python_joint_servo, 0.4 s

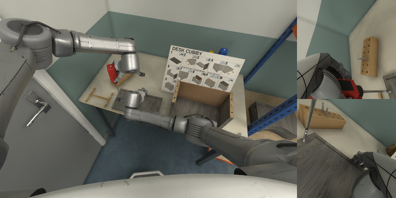R joints 34 6 -64 70 -3 -79 92, 609 18 806, -3 1 -100, 94 -35 -3, 104, tips 6 -37 116, 25 137 118, 7 136 118, -12 136 116. L joints 83 27 -98 74 -134 82 -107, 690 136 982, -5 52 -85, -99 -11 -2, 35, tips 14 -23 134, 25 -75 135, 6 -75 135, -11 -75 131. Torso joints 886. Base. Head -5 56. Camera 126 -6 1572, 56 -5 -83, -9 -100 0
right.servo_j([0.591, 0.099, -1.125, 1.230, -0.054, -1.373, 1.604])
right.gripper.move(0.104)
right.move_thumb(0.006, -0.037, 0.116)
right.move_index(0.025, 0.137, 0.118)
right.move_middle(0.007, 0.136, 0.118)
right.move_ring(-0.012, 0.136, 0.116)
left.servo_j([1.443, 0.469, -1.708, 1.291, -2.331, 1.432, -1.861])
left.gripper.move(0.035)
left.move_thumb(0.014, -0.023, 0.134)
left.move_index(0.025, -0.075, 0.135)
left.move_middle(0.006, -0.075, 0.135)
left.move_ring(-0.011, -0.075, 0.131)
torso.move(0.886)
base.move(0.000, 0.000, 0.000)
head.move(-0.089, 0.976)

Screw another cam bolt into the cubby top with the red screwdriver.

right.servo_j([0.591, 0.098, -1.133, 1.219, -0.066, -1.364, 1.613])
right.move_thumb(0.004, -0.030, 0.121)
right.move_index(0.025, 0.136, 0.118)
right.move_middle(0.006, 0.135, 0.119)
right.move_ring(-0.012, 0.135, 0.116)
left.servo_j([1.430, 0.462, -1.713, 1.276, -2.337, 1.417, -1.864])
left.gripper.move(0.020)
left.move_thumb(0.017, -0.080, 0.105)
left.move_index(0.021, -0.040, 0.121)
left.move_middle(0.006, -0.060, 0.129)
left.move_ring(-0.011, -0.067, 0.128)
